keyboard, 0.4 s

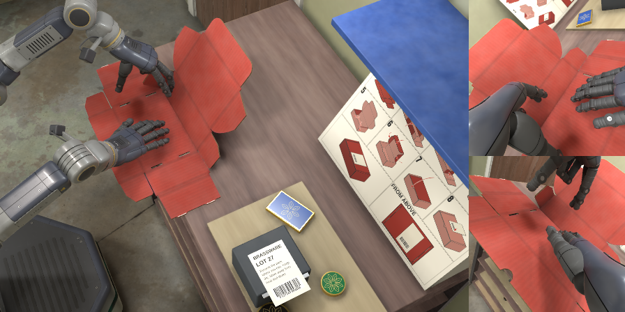R -247 1120 718, 1 98 18, 64 -14 76, 28, tips 55 104 74, 26 139 102, 5 154 100, -18 145 97, -40 124 84. L -213 1030 848, -2 99 -13, -100 -2 4, 96, tips 15 12 123, 23 -106 124, 6 -107 126, -10 -40 66, -21 -39 59. Base. Camera 1878, 0 84 54, 100 0 0

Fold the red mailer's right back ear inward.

R> d50 r52 s63 i7 e10 j24 z2 index 1 3 -3 middle 0 0 1 L> d12 f24 s2 i9 e21 l5
